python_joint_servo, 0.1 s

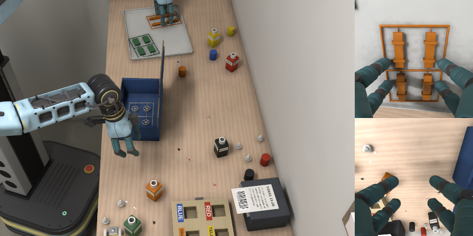R joints 56 38 -75 89 56 -73 -55, 528 -154 961, 20 6 -98, -28 96 0, 41, tips 18 -28 131, 19 29 132, -19 28 131, -19 -28 131. L joints 6 52 -6 55 56 -71 -79, 362 588 845, 0 0 -100, -58 81 0, 63, tips 18 40 131, 19 -39 131, -19 -39 131, -19 39 131. Torso joints 863. Base. Camera 869 -771 1903, -20 61 -77, 95 31 0
right.servo_j([0.979, 0.655, -1.315, 1.561, 0.983, -1.271, -0.953])
right.gripper.move(0.041)
right.move_thumb(0.018, -0.028, 0.131)
right.move_index(0.019, 0.029, 0.132)
right.move_middle(-0.019, 0.028, 0.131)
right.move_ring(-0.019, -0.028, 0.131)
left.servo_j([0.100, 0.899, -0.100, 0.966, 0.985, -1.232, -1.379])
left.gripper.move(0.063)
left.move_thumb(0.018, 0.040, 0.131)
left.move_index(0.019, -0.039, 0.131)
left.move_middle(-0.019, -0.039, 0.131)
left.move_ring(-0.019, 0.039, 0.131)
torso.move(0.863)
base.move(0.000, 0.000, 0.000)

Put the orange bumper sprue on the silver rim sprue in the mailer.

left.servo_j([0.104, 0.898, -0.103, 0.960, 0.983, -1.229, -1.381])
left.gripper.move(0.065)
left.move_index(0.019, -0.041, 0.131)
left.move_middle(-0.019, -0.041, 0.131)
left.move_ring(-0.019, 0.041, 0.131)
